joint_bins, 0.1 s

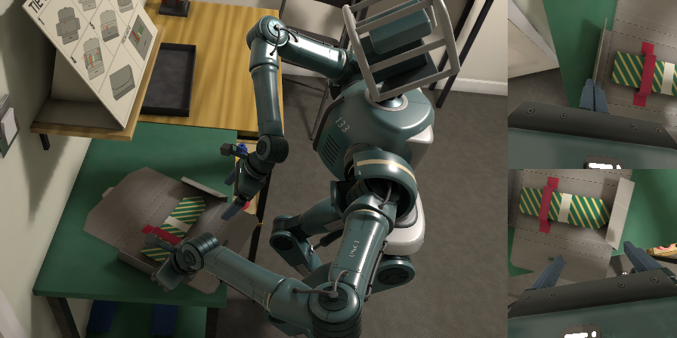R joints 115 -11 -110 104 -97 69 112, 365 118 76, 44 3 -90, 8 -100 0, 109. L joints 107 76 -124 111 -103 42 20, 493 340 28, 50 -19 -85, -35 -94 0, 1. Torso joints 302. Base. Camera 311 911 989, 0 -71 -71, -99 -10 10

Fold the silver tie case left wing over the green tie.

128 128 128 128 128 128 128 253 126 123 130 120 141 125 110 0 128 128 128 128
